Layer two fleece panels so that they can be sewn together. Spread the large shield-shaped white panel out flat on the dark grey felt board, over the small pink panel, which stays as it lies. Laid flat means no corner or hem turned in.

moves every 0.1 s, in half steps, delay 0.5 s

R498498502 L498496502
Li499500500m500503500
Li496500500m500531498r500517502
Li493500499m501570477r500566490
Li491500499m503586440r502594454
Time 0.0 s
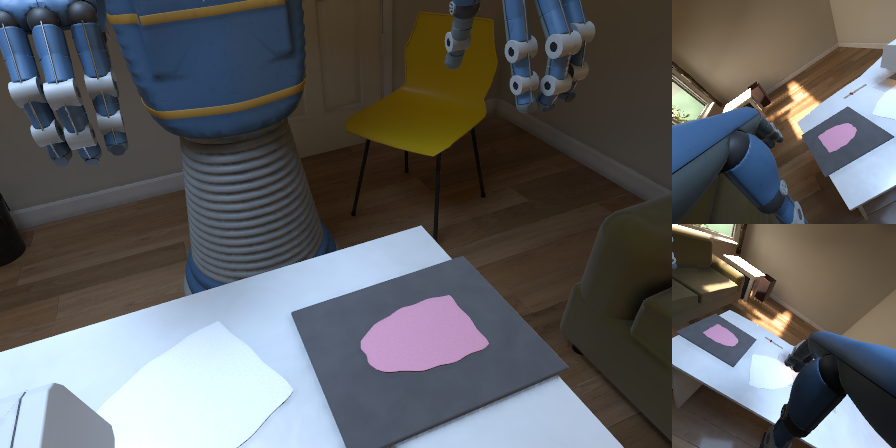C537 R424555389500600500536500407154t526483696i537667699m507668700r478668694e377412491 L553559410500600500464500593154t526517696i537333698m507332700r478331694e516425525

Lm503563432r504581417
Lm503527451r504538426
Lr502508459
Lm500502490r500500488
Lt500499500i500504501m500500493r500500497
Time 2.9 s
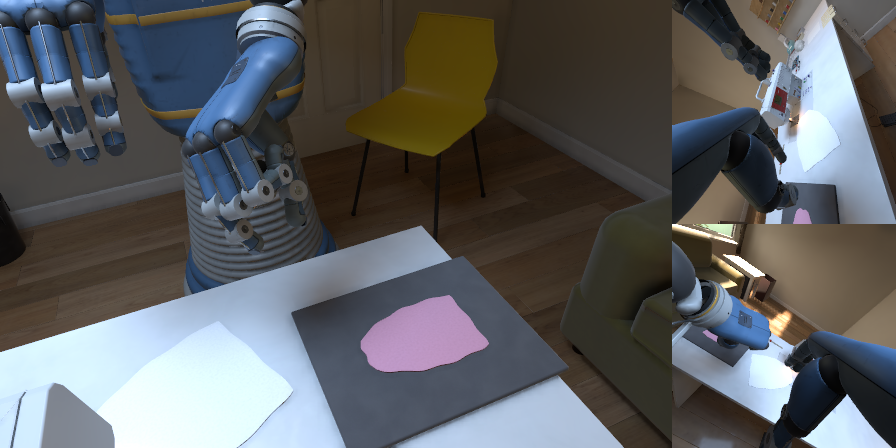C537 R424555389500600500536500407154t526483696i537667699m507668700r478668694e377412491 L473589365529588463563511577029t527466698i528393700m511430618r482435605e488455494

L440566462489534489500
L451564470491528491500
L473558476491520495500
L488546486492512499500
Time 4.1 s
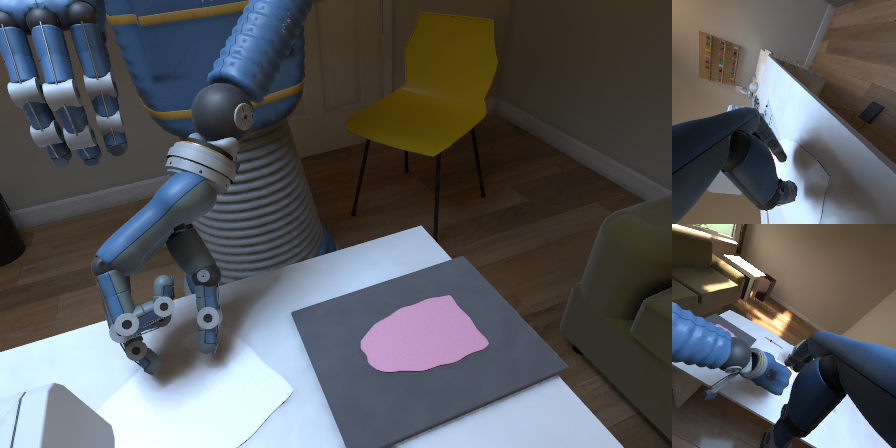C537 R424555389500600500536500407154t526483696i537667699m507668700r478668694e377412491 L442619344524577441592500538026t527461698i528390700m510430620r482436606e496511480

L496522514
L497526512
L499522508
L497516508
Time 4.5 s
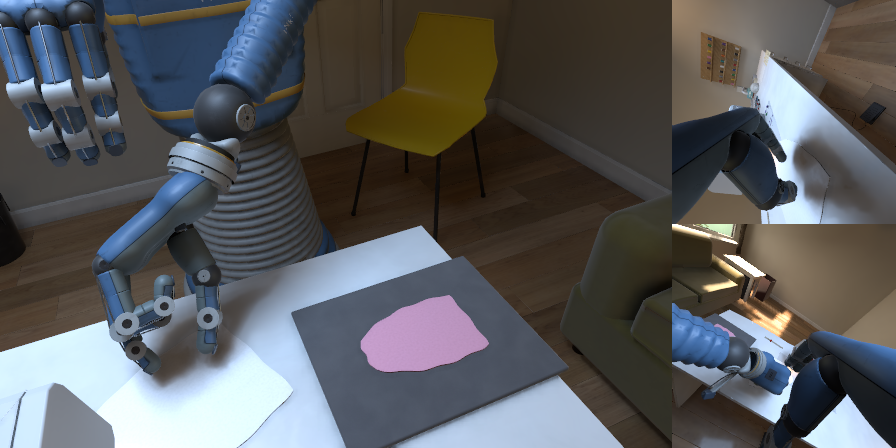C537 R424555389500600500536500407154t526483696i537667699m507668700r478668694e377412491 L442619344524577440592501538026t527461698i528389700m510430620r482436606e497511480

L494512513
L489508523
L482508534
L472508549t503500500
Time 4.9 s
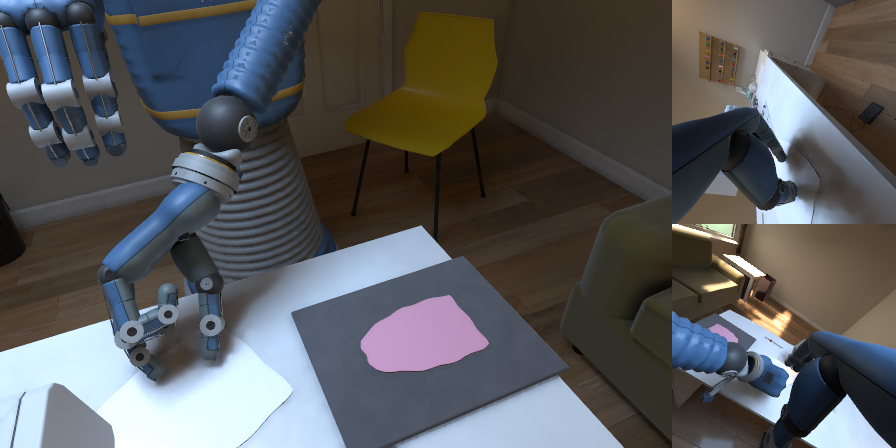C537 R424555389500600500536500407154t526483696i537667699m507668700r478668694e377412491 L442624345524577440592501538026t527461698i528389700m510430620r482436606e496514480

L473506555
L477506552t505500500
L485502538
L491492525t506500501
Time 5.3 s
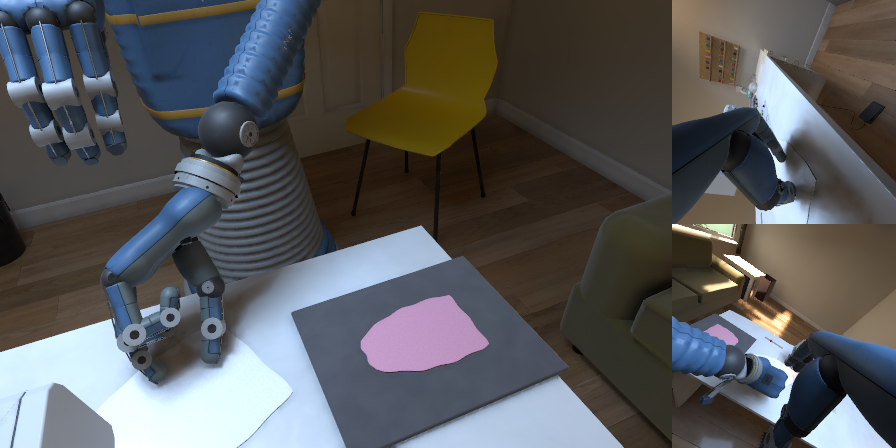C537 R424555389500600500536500407154t526483696i537667699m507668700r478668694e377412491 L442625346524576440592502538026t524461698i527389700m510430620r482436606e495515480

L498478516
L507462507502498500500
L525452495498498500500
L544452483496498499500t498500499
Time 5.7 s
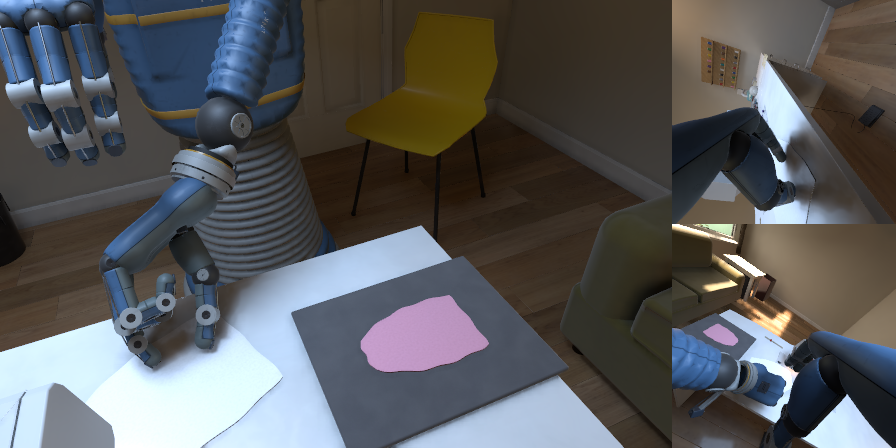C537 R423555389500600500536500407154t526483696i537667699m507668700r478668694e377412491 L438625352523576439592503538026t524461698i527389700m510430620r482436606e485502480

L566464476496498498500t497500499
L579476468496496499500
L583488468496496499500
L585498468494498499500
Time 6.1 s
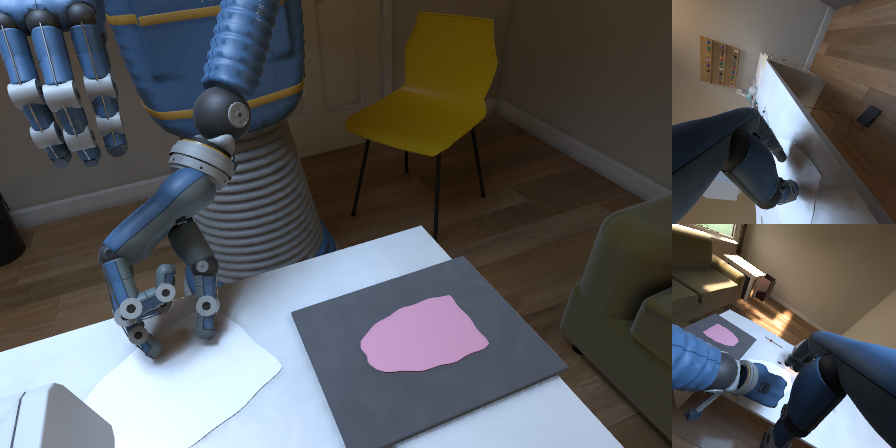C537 R424555389500600500536500407154t526483696i537667699m507668700r478668694e377412491 L439621353524576439592502539026t529461699i528389700m510430620r482436606e483496480

L576506471494498499500
L563516480494498499500
L539516491
L516510502
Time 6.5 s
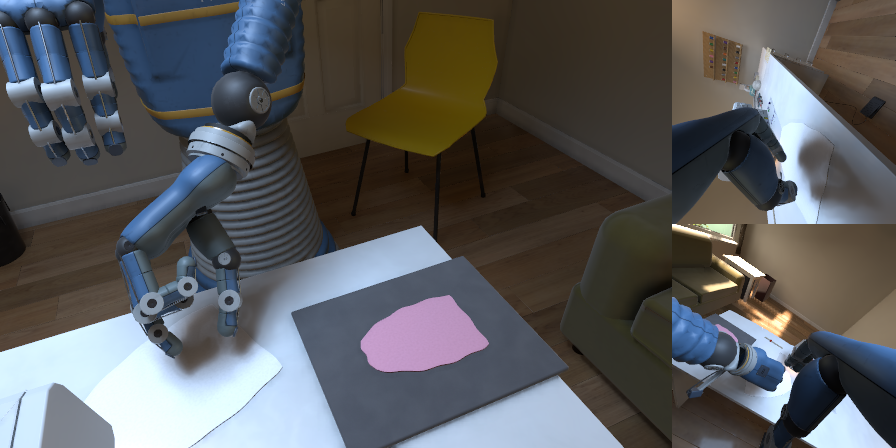C537 R424555389500600500536500407154t526483696i537667699m507668700r478668694e377412491 L451615347527574439591501541026t527461698i528389700m510430620r482436606e492496481

L501500506
hold
hold
hold
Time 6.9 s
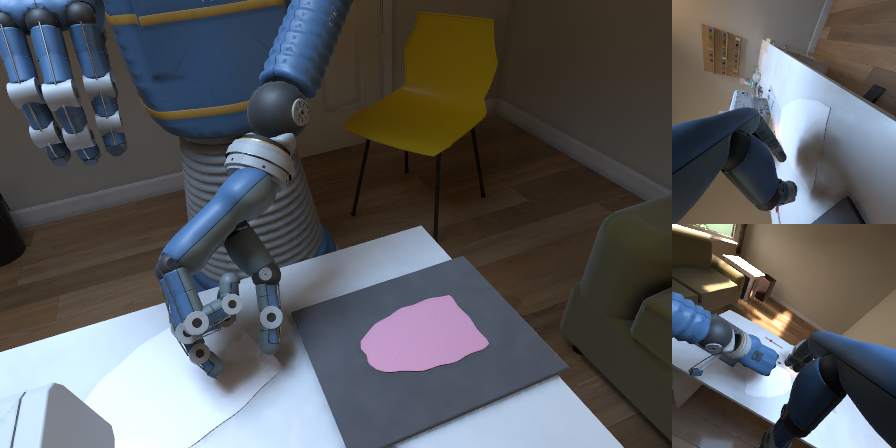C537 R424555389500600500536500407154t526483696i537667699m507668700r478668694e377412491 L464617341528573438591500542026t527461698i528389700m510430620r482436606e508509482

hold
hold
L495492511
L492490515
L492490515
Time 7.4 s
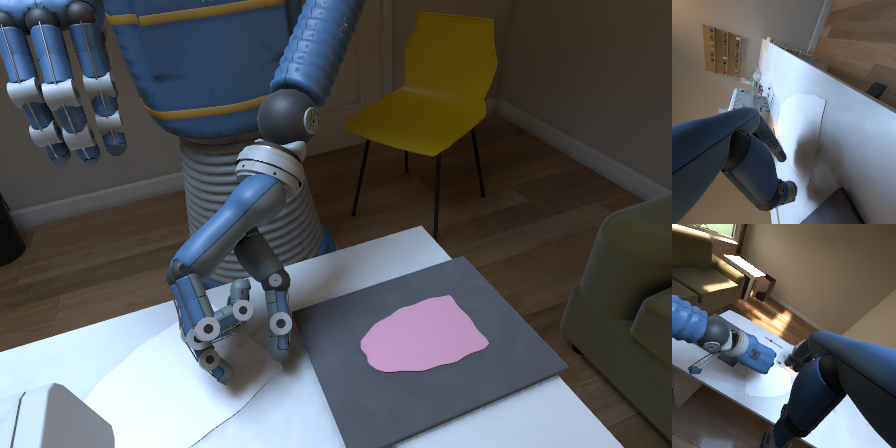C537 R424555389500600500536500407154t526483696i537667699m507668700r478668694e377412491 L467619340528572437591501542026t527461698i528389700m510430620r482436606e511514483

hold
L495492511
hold
hold
L495498509
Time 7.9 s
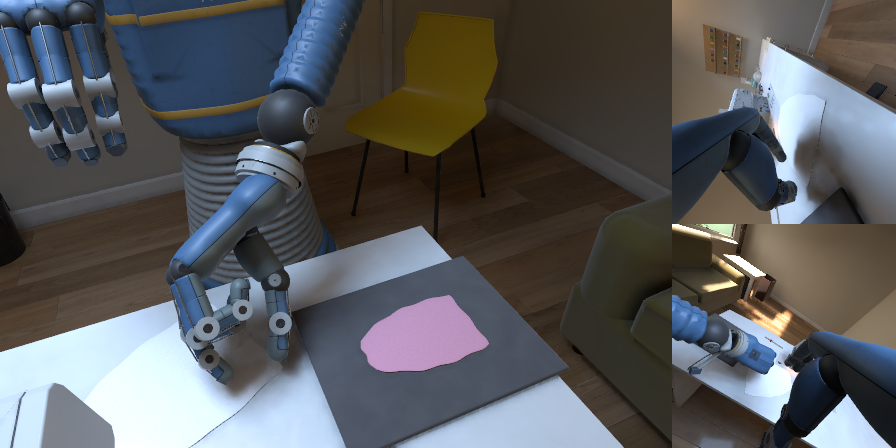C537 R424555389500600500536500407154t526483696i537667699m507668700r478668694e377412491 L467619340528572437591502542026t527461698i528389700m510430620r482436606e510513483

L497510508t500499500i500501500
L499524506498498500500t500494499i500506499m500500497r500500497
L501530506498498500500t500499500i500501500m500500499r500499500
L499526508t500494499i500506499m500500497r500500498
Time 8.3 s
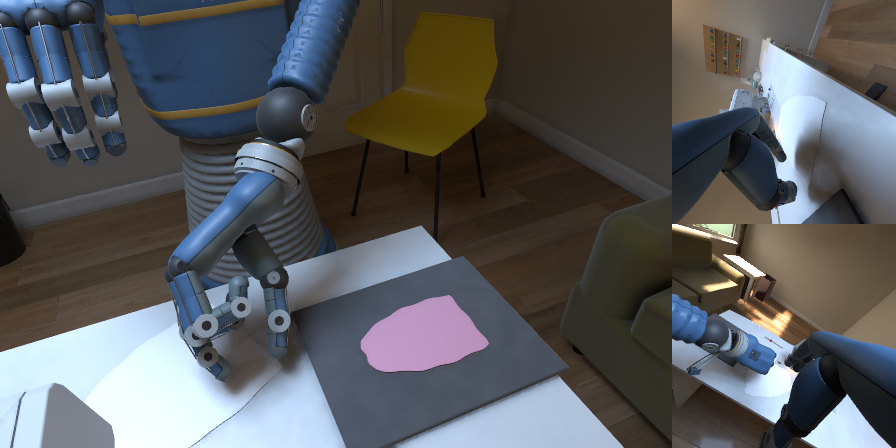C537 R424555389500600500536500407154t526483696i537667699m507668700r478668694e377412491 L466618341528572437591501542026t527461698i528389700m510430620r482436606e510511483

L497522510t500501500i499500500m500500502r500500502
L499514510t500496499i500505499m500500498r500500498
Lt501502501i500499501m500500502r500500501
Lt501498500i500502500m500500498r500500498
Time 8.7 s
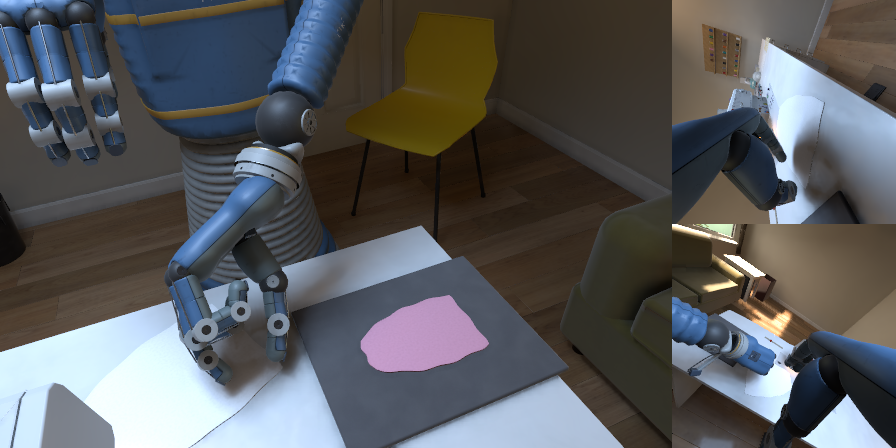C537 R424555389500600500536500407154t526483696i537667699m507668700r478668694e377412491 L466621341528572437591501542024t527460697i528390700m510430619r482436606e509514483

Lt501497500i500503500m500500495r500500495
Lm500501495r500500495
Lt501499500i500501500m500500495r500500495
L498508514t501499500i500502500m500500496r500499496
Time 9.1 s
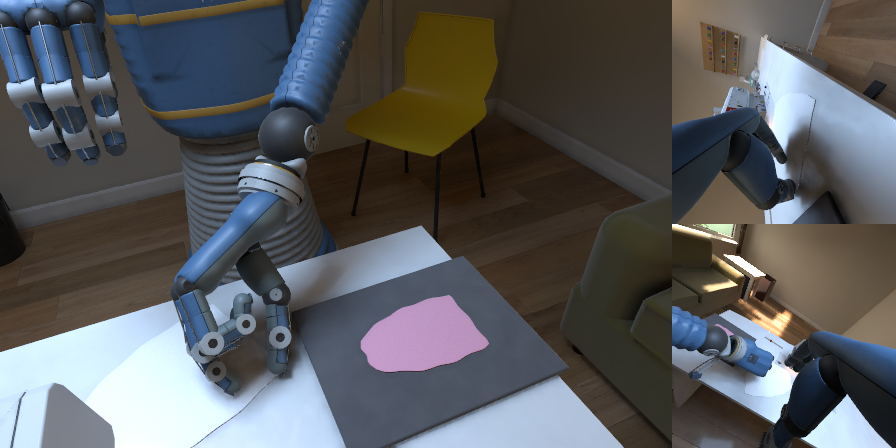C537 R424555389500600500536500407154t526483696i537667699m507668700r478668694e377412491 L467625340529572437590502543019t525457697i528394699m511430618r482435605e509519483

Lt502492499i501509498m500499497
Lt503483496i503518495m500499497r500498497
Lt504478494i504523493m500500496r500499497
L498506514t502483495i503519494m500500495r500499496
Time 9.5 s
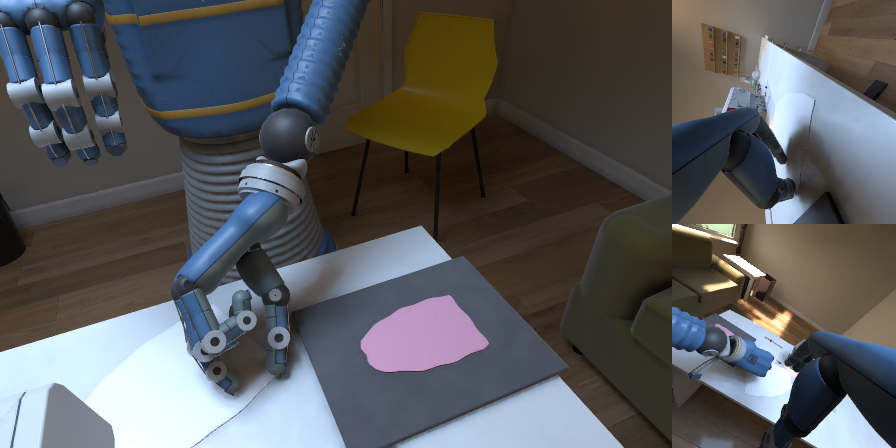C537 R424555389500600500536500407154t526483696i537667699m507668700r478668694e377412491 L466625340528571436590502543017t525455697i528395699m511430613r482435601e509520483

L498488514i502512497m500500495r500499496
L500468516t500493499m500499496
L506446515t501492498i502511497r499498498
L508432513t501490497i502512496m500499498r499499498
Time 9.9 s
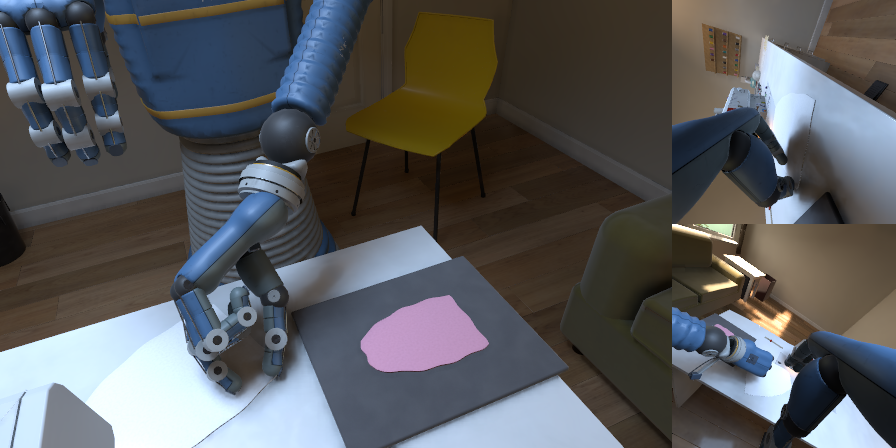C537 R424555389500600500536500407154t526483696i537667699m507668700r478668694e377412491 L466625340528571436591503542012t525451696i528397699m511430610r482434597e509520483

L506446515t500489497i502514496
Lr500500499
Lt500488497i502514496
L497496508
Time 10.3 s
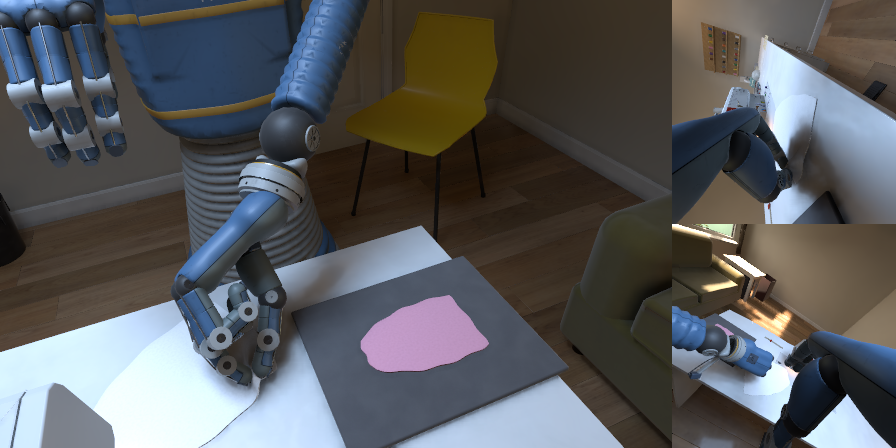C537 R424555389500600500536500407154t526483696i537667699m507668700r478668694e377412491 L467624340528572437590502543000t528437693i531411696m511429603r482432592e509518483

Lt500493499i501508498m500499499r500499499
Lt499498500i500503499
hold
Li501505499
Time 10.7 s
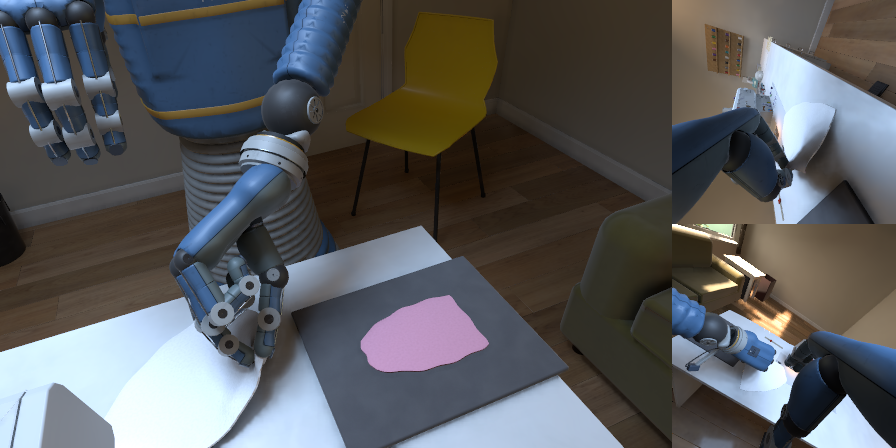C537 R424555389500600500536500407154t526483696i537667699m507668700r478668694e377412491 L469615341528572436591502542000t528437694i530412697m511428601r481431590e511508483

Lt500497499r500501501
Lm500500501
hold
hold
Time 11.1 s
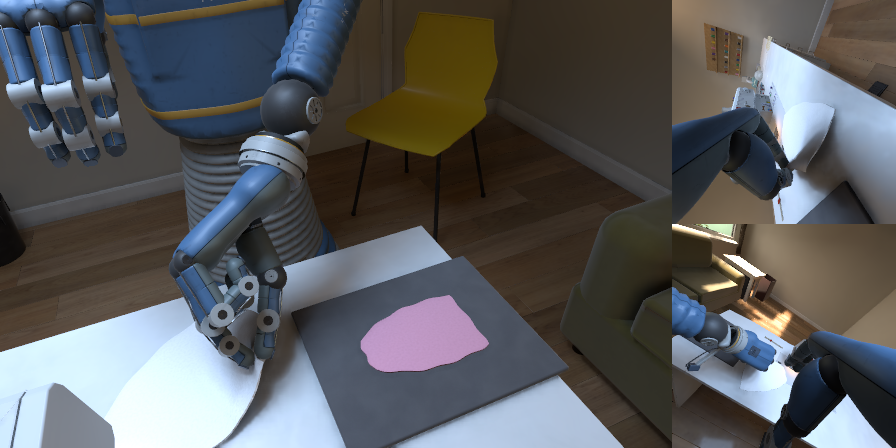C537 R424555389500600500536500407154t526483696i537667699m507668700r478668694e377412491 L469616340529572437590501543000t528437695i530411698m511428601r481431589e511508483

Lt499496499
hold
L508492519
L526490532i501505498
L549486546t500495499i501506498
L563484558t500492498i501509497
L570486565t500489497i501512496e568468523
L572488566502502498500t500487496i502514495e581482528
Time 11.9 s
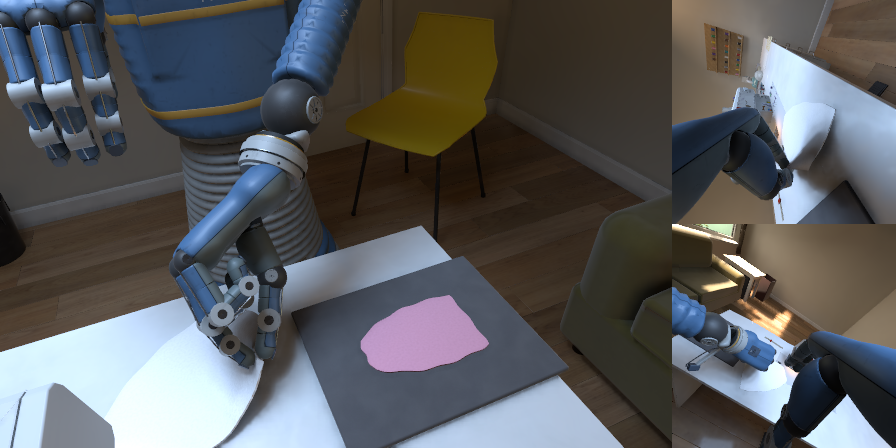C537 R424555389500600500536500407154t526483696i537667699m507668700r478668694e377412491 L469616341529572437590501543000t528438696i531412698m511427601r481431590e511508483

L573494564502502498500t501485495i503517494e590498534
L576494556502504498500t501483494i503518493e600514539
L578496552502504500500t501484494e611530546
L581496546500504500500i503517494e624556554
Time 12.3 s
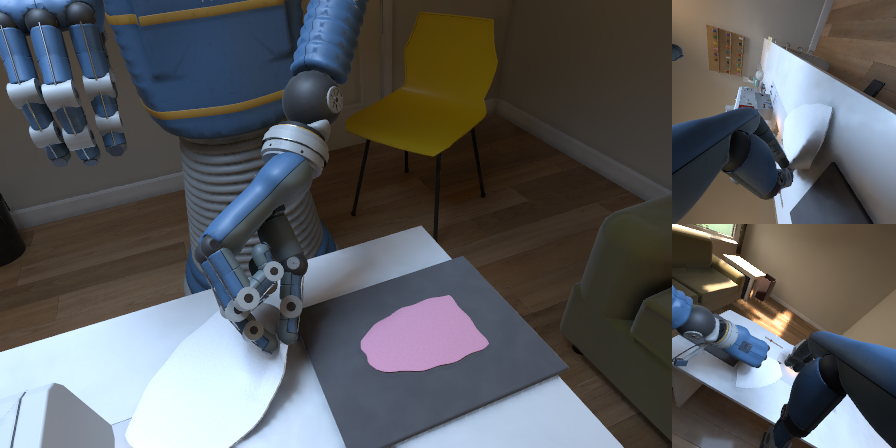C537 R424555389500600500536500407154t526483696i537667699m507668700r478668694e377412491 L478614346529571436590502543000t528438696i531411698m511427601r481431590e514498484

L570498537500504500500t501485495e635592565
L557500525i503516494e632628569
L555494513t501486495e610642570
L560492504498500500500i502515495e585642563
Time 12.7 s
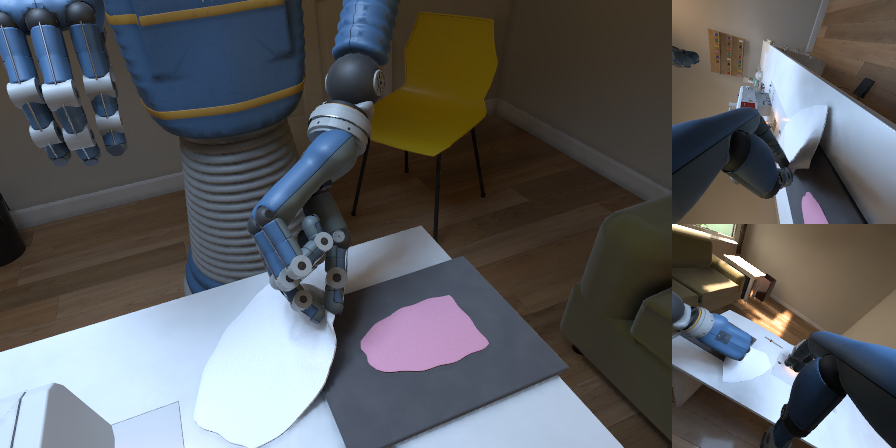C537 R424555389500600500536500407154t526483696i537667699m507668700r478668694e377412491 L492613356529571435591501542000t528437696i530412698m511427601r481431590e527490490

L567492492498502500500t500487496e556640553
L573496477496502500500i502514495e526640535
R498498502 L574496459496504500500
L569498448t500487496i502513495
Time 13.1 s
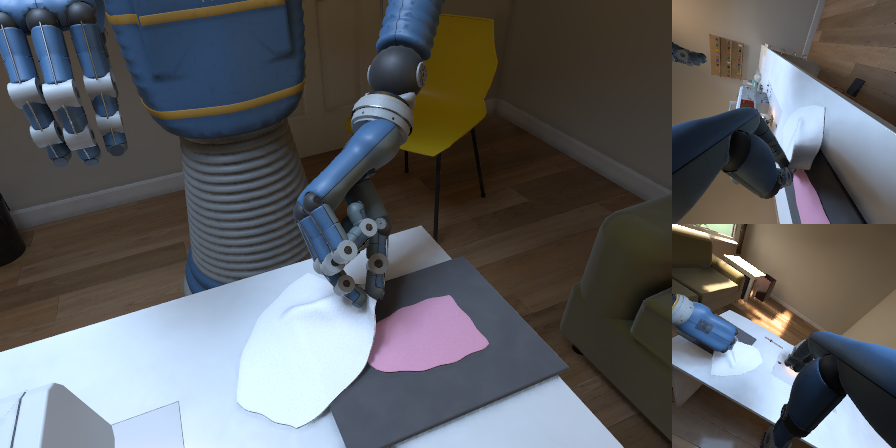C537 R424555389500600500536500407154t526483696i537667699m507668700r478668694e376412491 L506613362527571435592501539000t528437696i530412698m511427601r481431590e547499499

L555498450t500488496i502512496
L539496463496500499500t500489497
L521494480t500490497i502511496
R498496504
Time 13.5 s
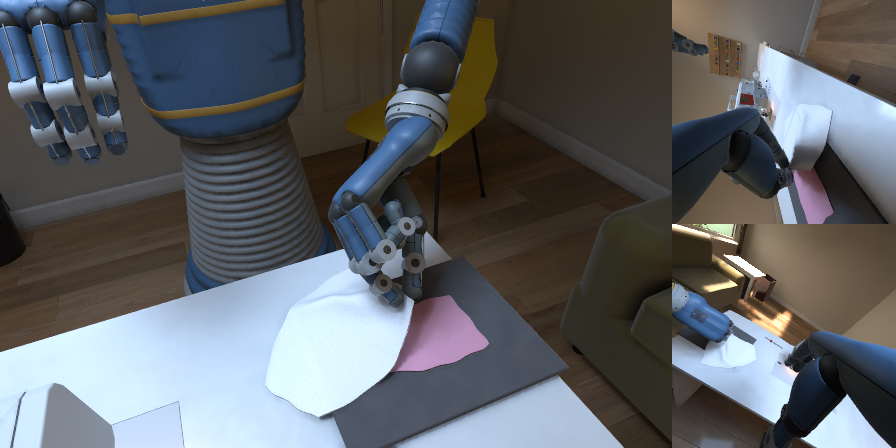C537 R424555389500600500536500407154t526483696i537667699m507668700r478668694e377412491 L519612359527571435592499538000t528438696i530412699m511427601r481431590e559519509

L496492499t500491497i502510497
Lt499495499i501506499
Lt499499500i500502500
Lm500501501
